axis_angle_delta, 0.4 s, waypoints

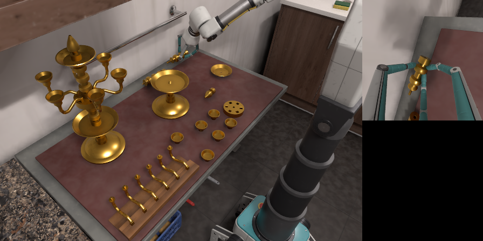R 780 -167 44, 48 -12 -87, -86 14 -49, 26, tips 0 -27 198, 12 10 197, -12 11 198. Base. Camera -80 708 791, 50 -50 -70, -71 -71 1

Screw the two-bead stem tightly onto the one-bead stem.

position: -6.8 2.4 2.7; rotation: 0.20 0.98 -0.04 14.0; gripper: 3.4; thumb: 0.0 3.6 -1.3; index: -3.5 -2.4 -2.0; middle: 3.7 -3.4 -2.5
base: 0.0 0.0 0.0
